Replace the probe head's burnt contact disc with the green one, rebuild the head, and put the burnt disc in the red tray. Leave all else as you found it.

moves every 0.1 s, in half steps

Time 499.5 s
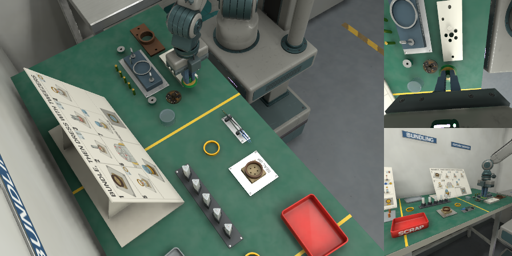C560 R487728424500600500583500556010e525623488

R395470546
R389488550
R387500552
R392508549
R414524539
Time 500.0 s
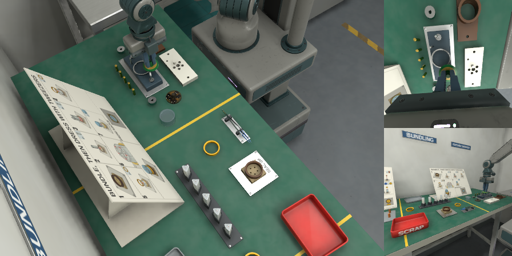C560 R458726437500600500583500556010e520624483

R439538526
R468530513
R490514505
hold
hold
hold
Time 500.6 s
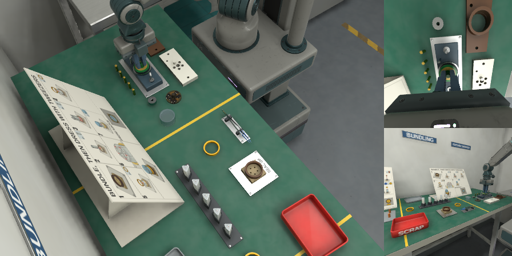C560 R452731440500600500583500556010e515625477

R502502501
R502506501e503500490
R500508500
R500508500
R499506502
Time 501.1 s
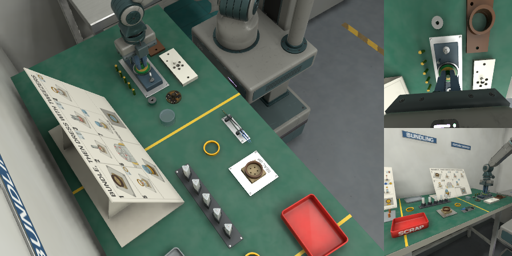C560 R452733440500600500583500556010e516625475

R500506500
R500504500
hold
hold
R500500500500500500511
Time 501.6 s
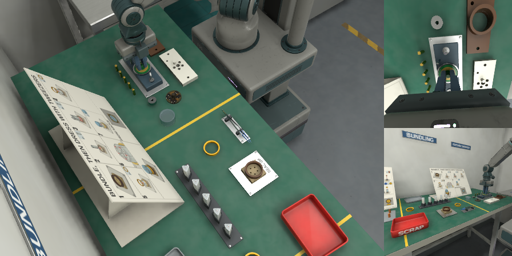C560 R452733440500600500583500556010e515625475

hold
hold
hold
R500492500
R500478500
R518472504
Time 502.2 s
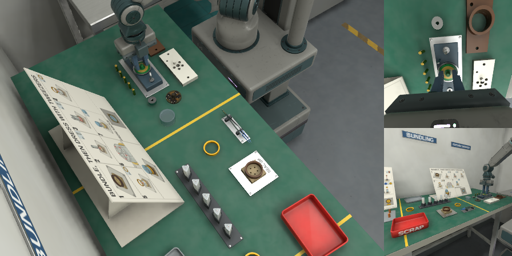C560 R452731440500600500583500556021e516625476

R552476508
R585486511500500500540
R609498514500498500540
R604518517500500500534
R577540515500500500500
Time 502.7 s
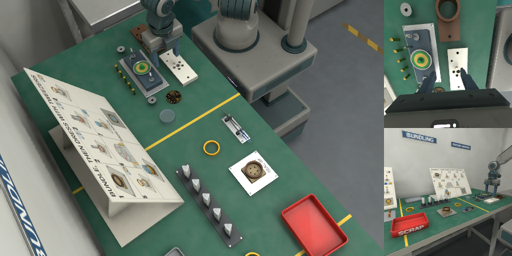C560 R474730444499600500582501557061e525623496

R544542506
R518524502
R504508501
hold
hold
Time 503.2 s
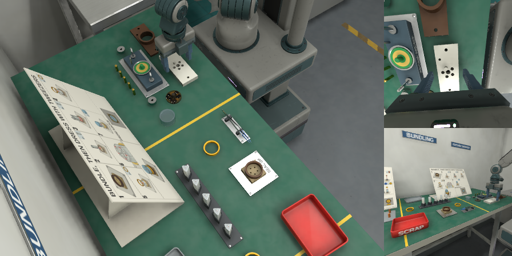C560 R480736444500600500582500557073e525623496

R500500500
hold
R500506500
R500518500
R500522500
R500518500
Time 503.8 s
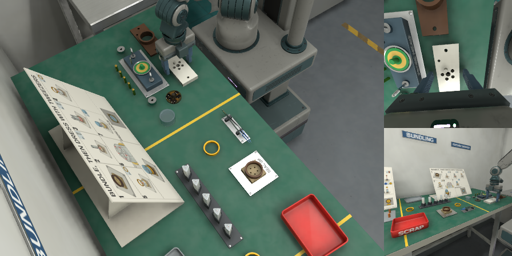C560 R480739444500600500582500557073e524623493

R499510502
R498506499
hold
R500502500
R500500500500500500473
